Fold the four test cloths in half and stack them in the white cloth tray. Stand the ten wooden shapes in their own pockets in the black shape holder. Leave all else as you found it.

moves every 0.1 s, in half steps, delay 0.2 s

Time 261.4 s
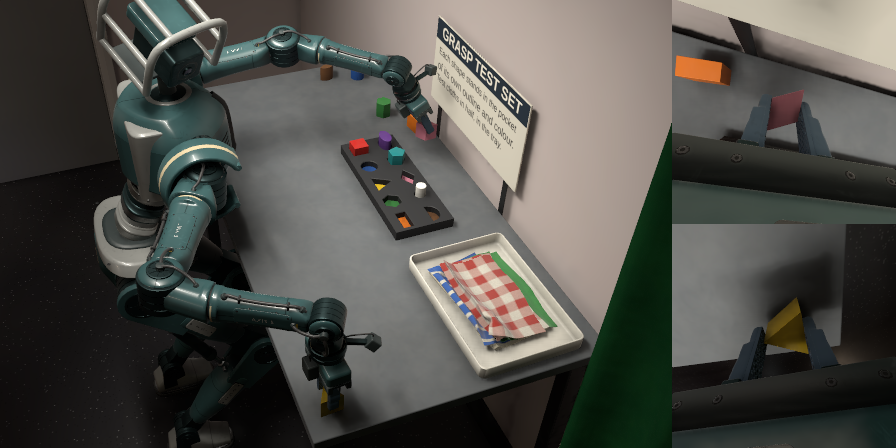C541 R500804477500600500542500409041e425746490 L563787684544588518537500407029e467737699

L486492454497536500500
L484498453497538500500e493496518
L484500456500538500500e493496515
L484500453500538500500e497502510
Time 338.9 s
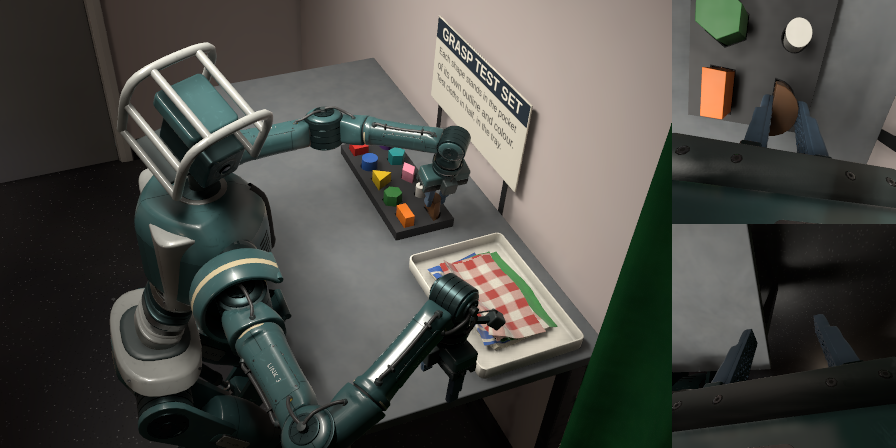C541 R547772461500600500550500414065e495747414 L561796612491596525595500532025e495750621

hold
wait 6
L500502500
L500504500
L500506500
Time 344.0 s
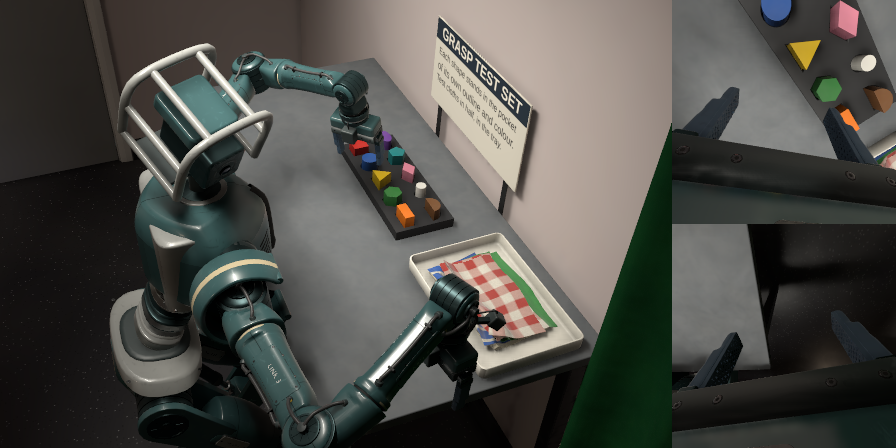C541 R547772460500600501550501414100e495748414 L513774630514598517584497446095e446739665

R500500500498500499504 L427486526497538500505
L433486522497534500500
R500498500500500500500 L444488518497528500500
L460492514497522500500
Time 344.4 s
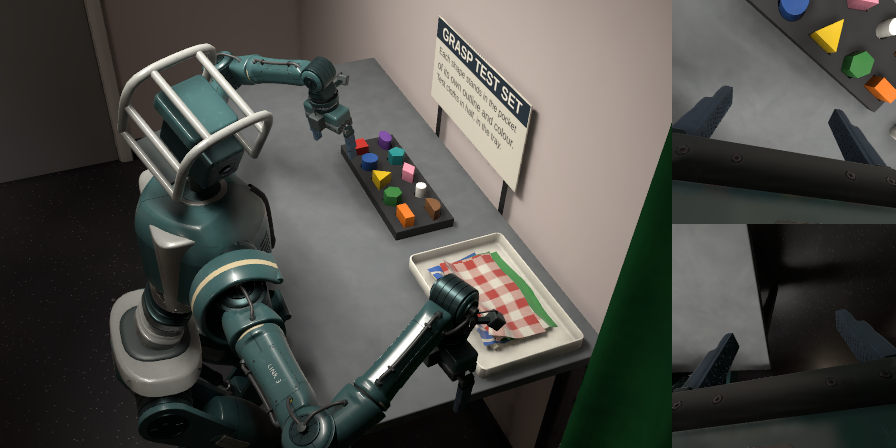C541 R547772461500600500550500414109e495748414 L498771635518598510566496425108e428742669

R500500500 L471494510499514502500
L485496506500508500500
hold
hold
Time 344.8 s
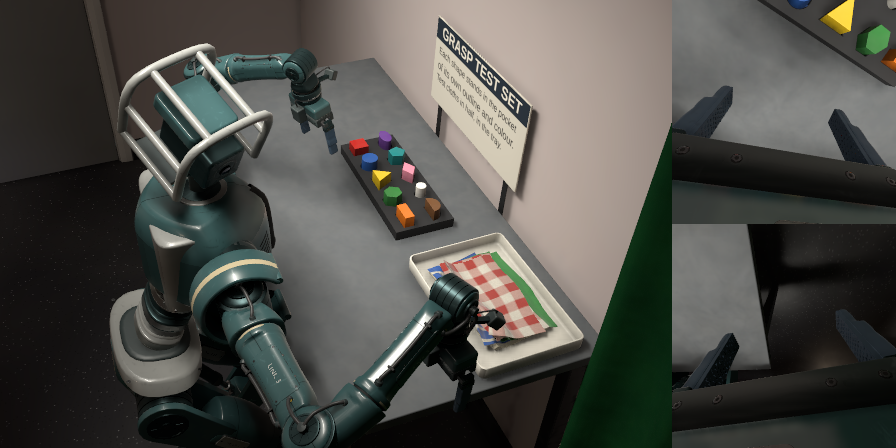C541 R547772461500600500550500414109e495748414 L491769637519598507556495418108e420743669

hold
hold
hold
hold
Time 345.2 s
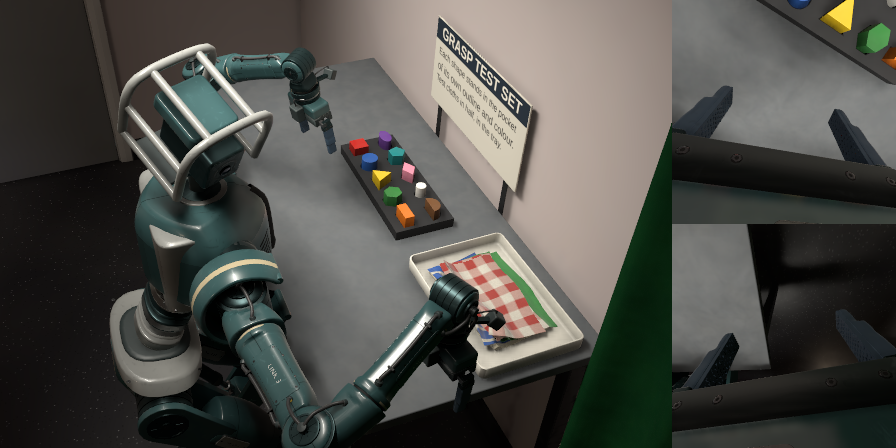C541 R547772460500600500550500414109e495748414 L491769637520598507556495417108e420743669

hold
hold
hold
hold
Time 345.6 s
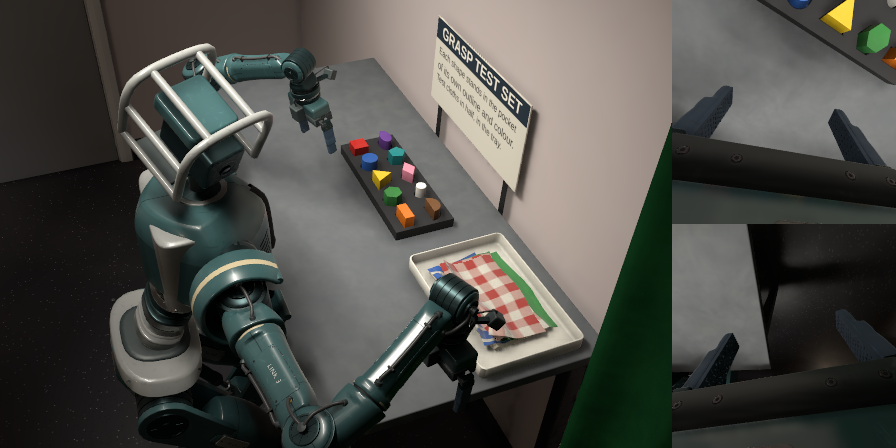C541 R547772460500600500550500414109e495748414 L491769637520598507556495417108e420743669

done
